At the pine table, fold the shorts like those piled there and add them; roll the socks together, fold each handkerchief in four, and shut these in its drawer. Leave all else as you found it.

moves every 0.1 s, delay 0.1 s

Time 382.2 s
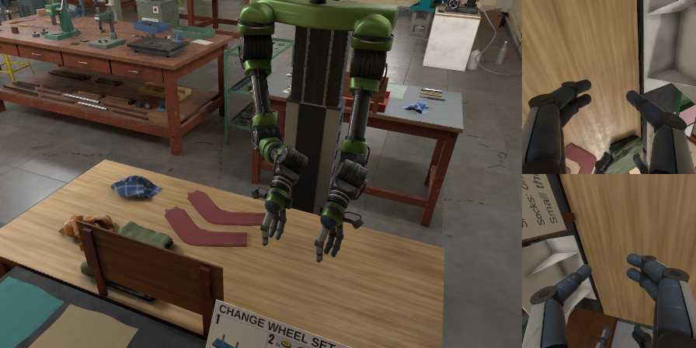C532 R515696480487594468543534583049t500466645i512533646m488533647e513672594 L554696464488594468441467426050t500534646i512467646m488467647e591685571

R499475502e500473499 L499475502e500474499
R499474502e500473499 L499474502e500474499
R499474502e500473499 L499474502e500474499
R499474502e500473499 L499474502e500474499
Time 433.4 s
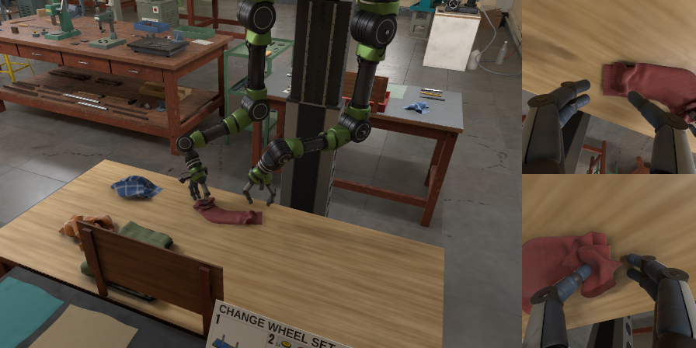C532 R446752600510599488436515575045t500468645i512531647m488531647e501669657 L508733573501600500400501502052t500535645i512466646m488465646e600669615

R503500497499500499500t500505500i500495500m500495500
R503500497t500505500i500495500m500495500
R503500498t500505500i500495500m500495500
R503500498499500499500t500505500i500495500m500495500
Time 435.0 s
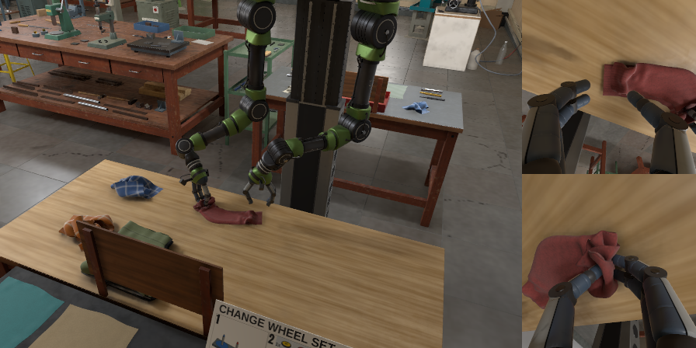C532 R449752596517597481437525573007t500486647i512512648m488510647e499669657 L508733573501600500400501502052t500535645i512466646m488465646e600669615

Rt500501499i500492499m500493499
Ri500497499m500493499
Rm500493499
Rt500508497i500492497m500495498
Rt500519492i500483493m500487493
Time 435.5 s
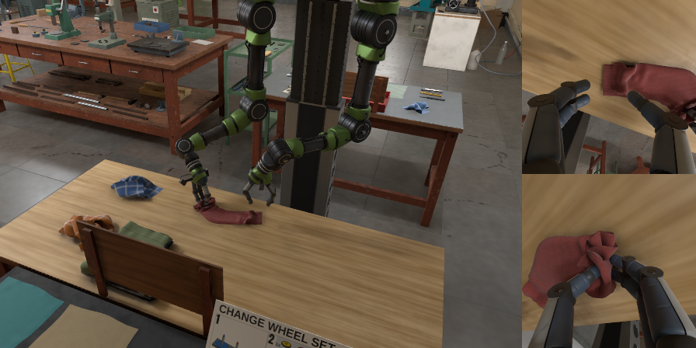C532 R449752596517597481437525573006t500484647i512510648m488506648e499669657 L508733573501600500400501502052t500535645i512466646m488465646e600669615

Rt500528485i500476488m500480488
Rt500531482i500475486m500477486
Rt500530483i500476487
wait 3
R502499500500500501500 L504498499
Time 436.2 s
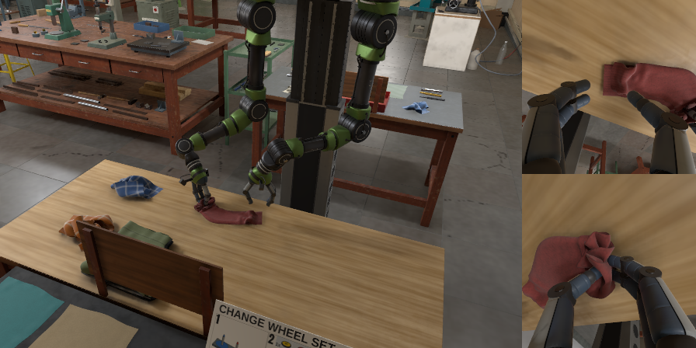C532 R449752596517597481437525573002t500487645i512506647m488505647e499669657 L508733573501600500400501502052t500535645i512466646m488465646e600669615

R502498500502500502500 L507497497500499500500
R502496500504500504500 L512494495500498500500
R502495500505500505500 L517492493500497500500
R503493499507499507500 L522491491500496500500
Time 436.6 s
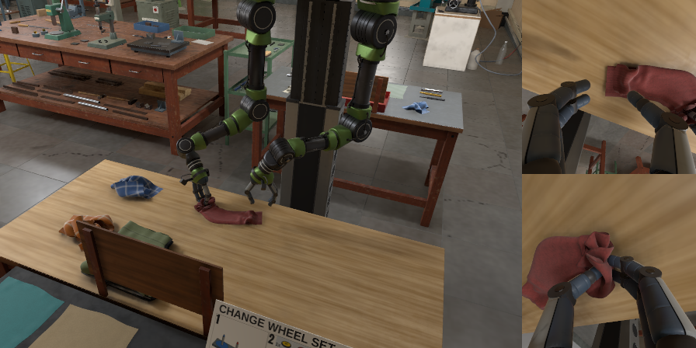C532 R449751596513598485436520574002t500487645i512506647m488505647e501669657 L511731571501600500400501500052t500535645i512466646m488465646e602669616

R503492499508499508500 L526489489500495500500
R504491498510499509500 L530488486500494500500
R503491498510499510500t500528484 L533487485500494500500
R504491497511498510500 L535487483499494500500
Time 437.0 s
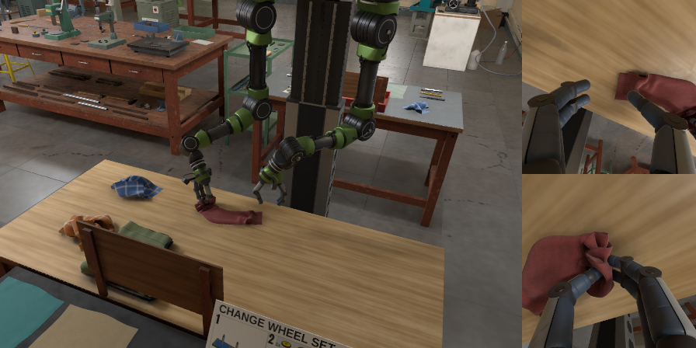C532 R450749596503600496434505575001t500487645i512506647m488505647e504669660 L520727566501600500400501494052t500535645i512466646m488465646e607669619

R505491497511497511500 L536487483499493500500
R505492496511497511500 L536487483499493500500
R505492496511497511500 L537488483500493500500
R506492495511497511500 L537489483500493500500
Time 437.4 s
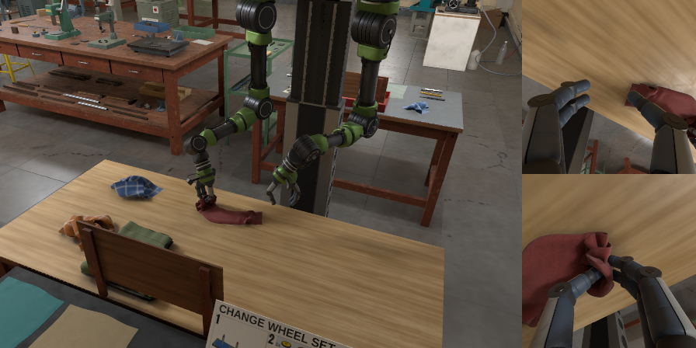C532 R451746595490599510432486572001t500487645i512506647m488505647e504669661 L533723560500600500401500485052t500535645i512466646m488465646e610669624

R507493495511497511500 L537490483500493500500
R506495495511496511500m500477487 L537491482500492500500
R506497496510496511500 L537492482500492500500
R506499496510496512500 L537492482499490500500
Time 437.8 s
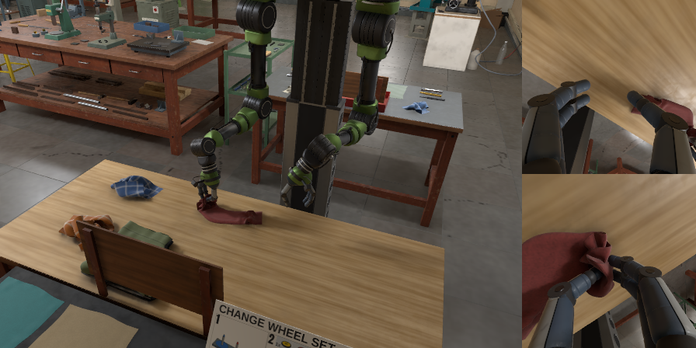C532 R453744593477595523432467566001t500488644i512506647m488505647e503669661 L545720553499600500403499476052t500535645i512466646m488465646e611668629

R507500496510496512500 L537492482499489499500
R507501496510496512500 L537493483499488499500
R507501496510496512500 L537493483500488499500
R507501495510496512500 L537494483500488499500
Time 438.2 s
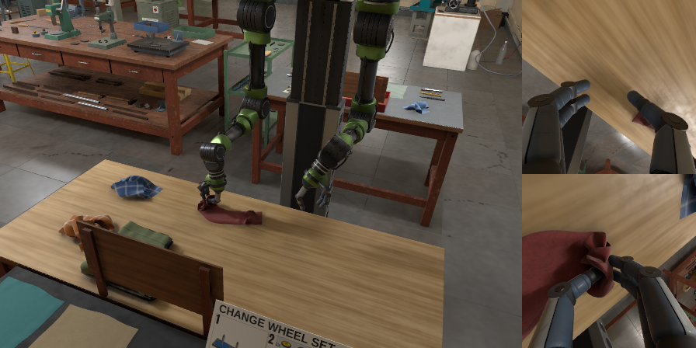C532 R455745592462587533435450557001t500488644i512506647m488505647e501669660 L558717546499600500407499463052t500535645i512466646m488465646e609668632

R507501495509496512500 L537494482500488499500
R507501495509496511500 L537495482500488500500
R507502495509496511500 L537495482500488500500
R508503495509497511500 L535496483499489499500
